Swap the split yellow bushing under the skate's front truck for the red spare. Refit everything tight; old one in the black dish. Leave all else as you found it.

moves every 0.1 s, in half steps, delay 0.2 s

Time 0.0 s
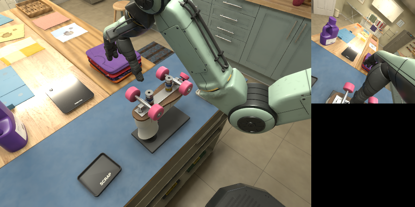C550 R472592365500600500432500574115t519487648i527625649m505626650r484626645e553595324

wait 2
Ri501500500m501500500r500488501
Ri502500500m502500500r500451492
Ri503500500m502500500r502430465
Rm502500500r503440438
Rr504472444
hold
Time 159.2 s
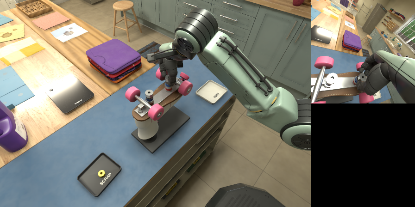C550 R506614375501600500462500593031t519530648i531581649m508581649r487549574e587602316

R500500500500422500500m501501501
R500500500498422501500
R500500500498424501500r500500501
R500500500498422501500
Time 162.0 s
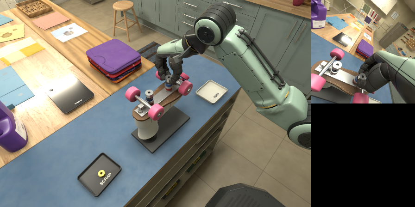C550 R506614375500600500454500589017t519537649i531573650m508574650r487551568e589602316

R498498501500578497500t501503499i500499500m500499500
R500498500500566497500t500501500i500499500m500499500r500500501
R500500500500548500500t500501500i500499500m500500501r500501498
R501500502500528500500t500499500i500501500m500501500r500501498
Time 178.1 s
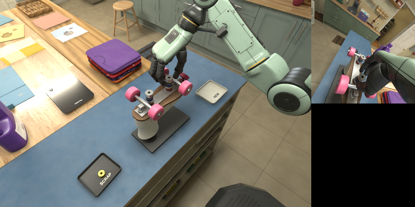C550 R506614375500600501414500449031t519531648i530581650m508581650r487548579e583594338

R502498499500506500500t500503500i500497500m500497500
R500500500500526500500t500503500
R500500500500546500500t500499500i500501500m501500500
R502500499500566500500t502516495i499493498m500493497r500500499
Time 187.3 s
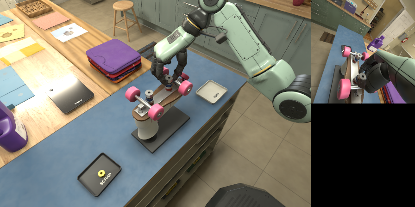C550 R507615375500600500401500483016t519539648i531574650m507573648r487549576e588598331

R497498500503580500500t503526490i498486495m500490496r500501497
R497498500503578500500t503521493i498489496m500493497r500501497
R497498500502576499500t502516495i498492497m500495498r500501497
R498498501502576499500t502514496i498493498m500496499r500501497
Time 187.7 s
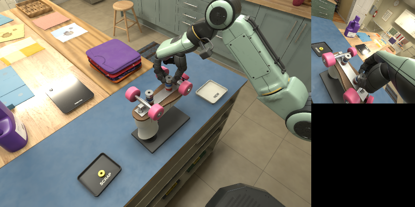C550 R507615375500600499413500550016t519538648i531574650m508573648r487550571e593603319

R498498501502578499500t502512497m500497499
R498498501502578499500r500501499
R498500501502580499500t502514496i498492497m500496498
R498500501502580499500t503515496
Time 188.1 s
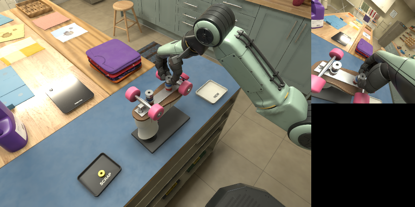C550 R506614375500600499449500586017t519538648i531575650m508573649r487551568e590603316

R500498500502572499500t501508498i499496499m500498499
R500498500500556500500t500499500i501500500m500500501
R500498503499534498500m500501500
R501498502500514497500i500501500m500501500
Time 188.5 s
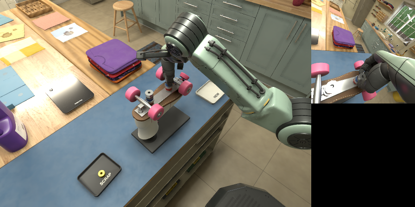C550 R506614374499600500511500599018t519537648i531575650m508574649r487552568e577598316

Rt501500500
Rt501500500i500502500m500502500
Rt501496500i500505500m500505500r500499501
Rt501495499i500505500m500506500r500498505
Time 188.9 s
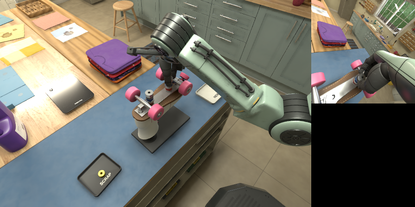C550 R506614375500600500521500598022t518534649i531576650m508575649r487552568e575597317

Rt501496500i500504500m500505501r500497508
Rt500499500r500498508
R500500500500492500500i500501500r500499506
R500500500500474500500r500500504
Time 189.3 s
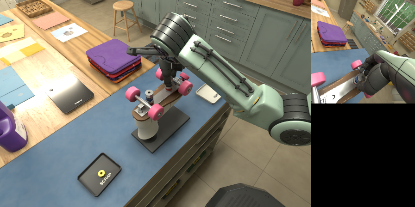C550 R506614375500600500521500598032t519530648i531581650m508581649r487549574e575597317

R500500500498454501500
R500500500498434501500
R503500500500424500500r500500501
R503500500501420502500
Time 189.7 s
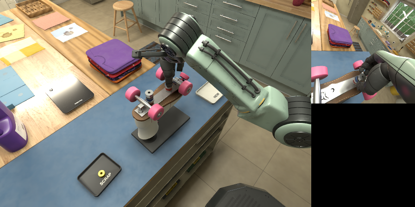C550 R506614375500600500501500600032t519530648i531581650m508581650r487548579e580599316

R500500500501422502500
R500500500498424501500
R500500500498424501500
R501498502498424501500
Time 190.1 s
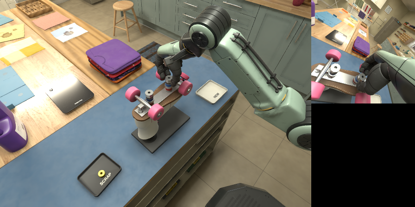C550 R506614375501600500439500579032t519530648i531581650m508581650r487548580e591603317

R501500502498422501500
R498500501498422501500
R498500501498422501500
R500500500498420501500
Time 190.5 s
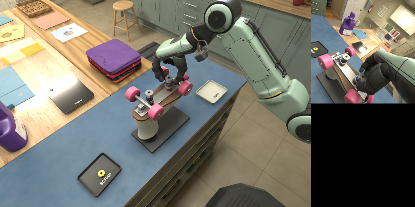C550 R506614375500600500405500531032t519530648i531581650m508581650r487548580e592602324

R501500502500418500500
R501500502499420498500
R500498500497426500500t500502500i500498500m500497500
R500498500497442500500t500505500i500496500m500495500
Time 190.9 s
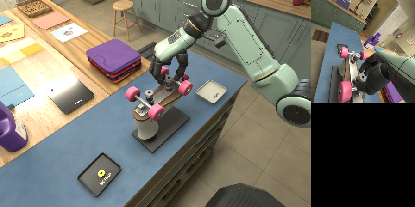C550 R506614375500600501403500478032t519530648i531581650m508581650r487548580e588598332

R501500502499462498500m500495500
R500500500499482498500t500504500i500496500m500495500
R500500500500502500500t500503500i500496500
R500498500500522500500t500502500i499500500m500499500
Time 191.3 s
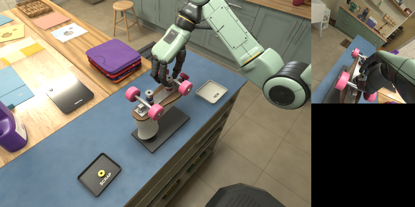C550 R506615375500600500423500436023t519535648i531578650m508576650r487548580e581591341

R502500499500542500500t501514496i499495498m500494497r500500498
R502500499500564500500t503524492i498490497m499490495r500500496
R500500497500576500500t504526491i499489497m499489495
R500498497500580500500t504527490i498487496m499488495r500500496
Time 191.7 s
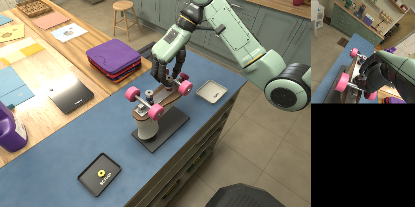C550 R506614375500600500413500450020t519536648i530576649m508574650r487548579e583594338

R497498497500580500500t504529488i498486495m500487494r500500497
R497498497501580502500t504529489i498485495m500485494r500500497
R499498498503580500500t504528490m500487495r500501497
R497498497502580499500t504526491i498487496m499488495r500501497
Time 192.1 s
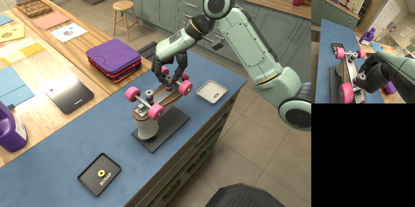C550 R507615375500600499401500515016t518539648i530575649m508573649r487548574e592602324

R497498497502578499500t504523493i498490497m499490496r500501497
R499498498501576502500t503519495i498492498m500492497r500501497
R497500500501576502500t503515496i499493498m500494498
R497500500502580499500t503513496i499494498m500495498r500501498
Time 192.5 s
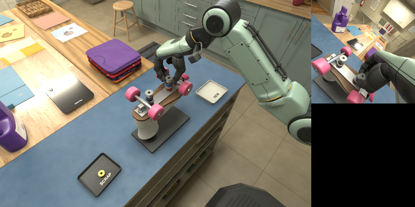C550 R507615375500600499422501563016t518538648i531574649m508572649r487549570e593603319

R497500500502580499500t502510497i500496498m500496498r500502499
R497500500502580499500t502508498i499496499m500497499
R497498500500578497500t501505499i500498500m500498500
R498498501500562497500t501502500i500499500m500499500r500499500
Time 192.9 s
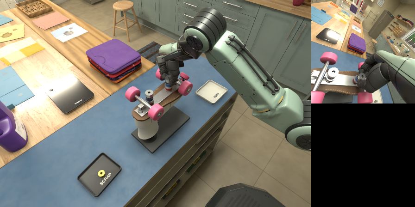C550 R507615375499600500471500596017t519537648i531575649m508573649r487551568e586602316

R498500501500544500500t500501500i500501500m500500499
R498500501500524500500t501500500
R500500500502504499500i500502500m500501500
R500500500500482500500t502500499i500502500
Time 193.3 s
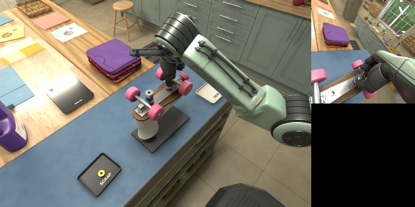C550 R506614375499600500520500598020t517535649i531575650m508574650r487551568e576597317

R500500500500462500500t502498499i500504500m500504500
R500500500500442500500t502495499i500505500m500508500r500499504
R500500500500426500500t501495500m500507500r500498507
R501500502500420500500t500497500m500503500r500497508
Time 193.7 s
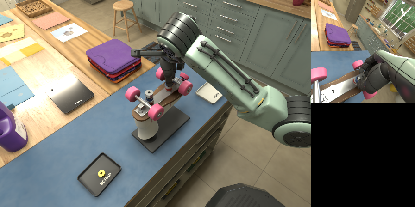C550 R506614375500600500500500600025t519534648i531579650m508577650r487551568e582600316

R501500502500420500500r500499507
R500500500498422501500t500501500r500500505
R500500500498424501500
R500500500500424503500
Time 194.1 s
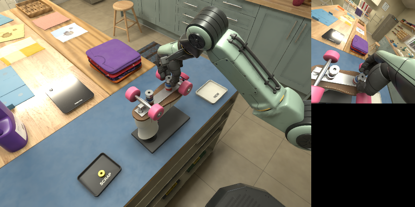C550 R506614375501600500443500582033t519530648i531582650m508582650r487548577e591603317

R500500500498424501500r500500501
R501500502498422501500
R501500502498420501500
R501500502500422500500
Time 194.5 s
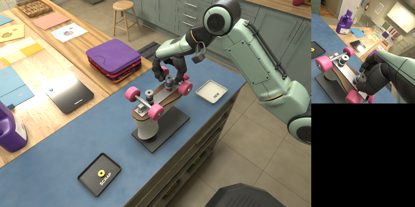C550 R506615374501600500410500544032t519531648i531582650m508582650r487549579e593603321

R498498501500420500500
R500500500497420500500
R501500502497422500500m500499500
R500500500499436498500t500503500i500496500m500495500
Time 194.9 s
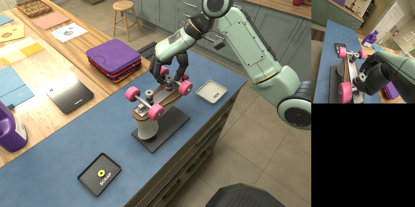C550 R506614375500600501403500476032t520531648i531582650m508582650r487549580e587597334

R500498500499454498500t500507500i500493500
R500498500499474498500t500509500i500496500m500495500
Rt500503500i500496500m500495500
Ri500499500m500499500
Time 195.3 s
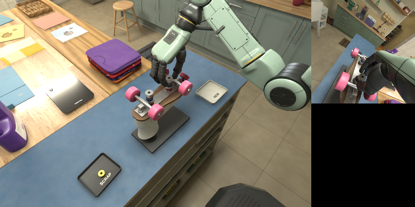C550 R506615375500600501421500439025t520533648i531578650m508578650r487549580e581592340

Rt502518494i499491497m499492496r500500498
Rt504536485i497483494m499484492r500500496
R500500500500506500500t505538483i497482493m499483491
R499498498500512500500t504533487i498484495m499485494r500500496
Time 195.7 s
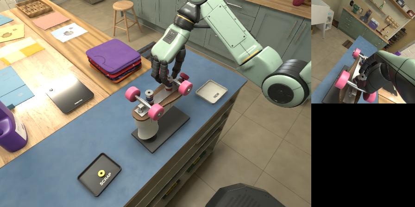C550 R506615375500600500423500436018t520537648i531574649m508574649r487549579e581591341

R499498498500524500500t504530489i498485495m499487495r500500497
R499498498500536500500t503527490i498487496m500488495r500500497
R499500498500556500500t504526490m500489495r500501497
R499500498500574500500t504525491i498489496r500501497
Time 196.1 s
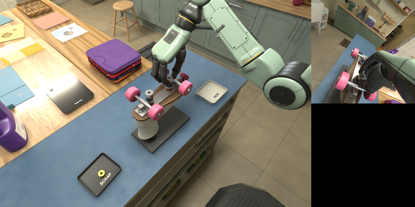C550 R506614375500600500415500447017t519538648i531573649m507573649r487549574e583594338

R499500498501580502500m499490495r500501497
R499500498501580502500t504524492r500501497
R500500500501572502500i498490497m499489496
R498500501502562499500t506523492r500501498
